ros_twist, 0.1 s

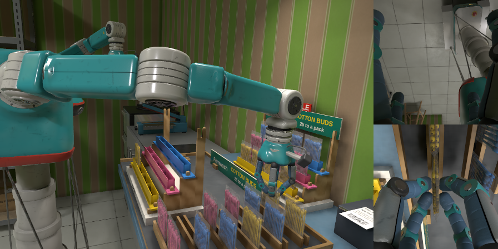R 559 -509 91, 0 0 -100, -64 77 -1, 13, tips 0 -14 124, 13 0 124, 0 13 124, -13 0 124. L 332 269 321, 0 0 -100, 62 -78 0, 126, tips 0 73 123, 73 0 123, 0 -73 123, -73 0 123. Base. Camera 108 -936 372, 43 88 -21, 90 -43 3

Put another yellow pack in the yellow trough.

right_twist: {linear: {x: 0.004, y: 0.000, z: 0.009}, angular: {x: 0.00, y: 0.00, z: 0.00}}
right_gripper: {position: 0.000}
right_thumb: {thumb_x: 0.000, thumb_y: 0.000, thumb_z: 0.000}
right_index: {index_x: 0.000, index_y: 0.000, index_z: 0.000}
right_middle: {middle_x: 0.000, middle_y: 0.000, middle_z: 0.000}
right_ring: {ring_x: 0.000, ring_y: 0.000, ring_z: 0.000}
left_twist: {linear: {x: 0.000, y: 0.000, z: 0.000}, angular: {x: 0.00, y: 0.00, z: 0.00}}
left_gripper: {position: 0.126}
left_thumb: {thumb_x: 0.000, thumb_y: 0.000, thumb_z: 0.000}
left_index: {index_x: 0.000, index_y: 0.000, index_z: 0.000}
left_middle: {middle_x: 0.000, middle_y: 0.000, middle_z: 0.000}
left_ring: {ring_x: 0.000, ring_y: 0.000, ring_z: 0.000}
cmd_vel: {linear: {x: 0.000, y: 0.000}, angular: {z: 0.00}}
